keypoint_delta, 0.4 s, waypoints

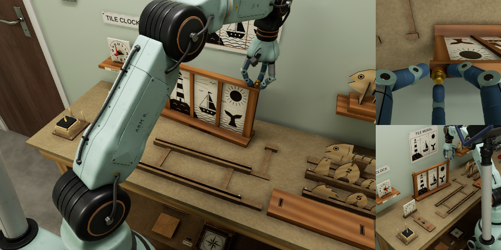R 218 491 757, -1 100 1, -49 -1 87, 29, tips 0 -22 146, 19 11 146, -19 11 146. Base. Camera 754, -1 66 75, 100 1 0

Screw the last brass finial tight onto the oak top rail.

R500500500519500533481500467t500502500i498499500m502498500 B500500500
